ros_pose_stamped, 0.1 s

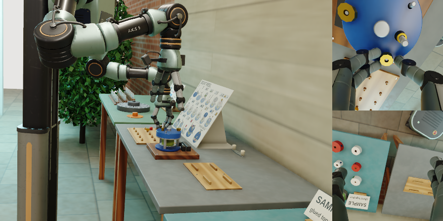R 384 -370 349, 3 0 -100, -50 87 -1, 126, tips 0 -75 146, 12 74 147, -12 74 147. L 347 334 126, 0 0 -100, -80 -60 0, 20, tips 0 19 146, 12 -18 147, -12 -18 147. Base. Camera 407 -1477 519, -2 98 -18, 100 4 7
right_pose: {position: {x: 0.3835, y: -0.3705, z: 0.3489}, orientation: {x: -0.259, y: 0.966, z: -0.002, w: 0.013}}
right_gripper: {position: 0.1261}
right_thumb: {thumb_x: 0.0000, thumb_y: -0.0749, thumb_z: 0.1456}
right_index: {index_x: 0.0115, index_y: 0.0737, index_z: 0.1467}
right_middle: {middle_x: -0.0115, middle_y: 0.0737, middle_z: 0.1467}
left_pose: {position: {x: 0.3475, y: 0.3342, z: 0.1262}, orientation: {x: 0.893, y: -0.450, z: -0.002, w: 0.001}}
left_gripper: {position: 0.0199}
left_thumb: {thumb_x: 0.0000, thumb_y: 0.0190, thumb_z: 0.1457}
left_index: {index_x: 0.0115, index_y: -0.0183, index_z: 0.1469}
left_middle: {middle_x: -0.0115, middle_y: -0.0176, middle_z: 0.1469}
base: {forward: 0.0000, left: 0.0000, turn_left: 0.000}

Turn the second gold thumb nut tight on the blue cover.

right_pose: {position: {x: 0.3834, y: -0.3705, z: 0.3489}, orientation: {x: -0.259, y: 0.966, z: -0.002, w: 0.013}}
right_index: {index_x: 0.0115, index_y: 0.0736, index_z: 0.1468}
right_middle: {middle_x: -0.0115, middle_y: 0.0736, middle_z: 0.1468}
left_pose: {position: {x: 0.3484, y: 0.3338, z: 0.1265}, orientation: {x: 0.978, y: -0.207, z: -0.002, w: 0.001}}
left_gripper: {position: 0.0188}
left_thumb: {thumb_x: 0.0000, thumb_y: 0.0185, thumb_z: 0.1455}
left_index: {index_x: 0.0115, index_y: -0.0180, index_z: 0.1468}
left_middle: {middle_x: -0.0115, middle_y: -0.0166, middle_z: 0.1469}
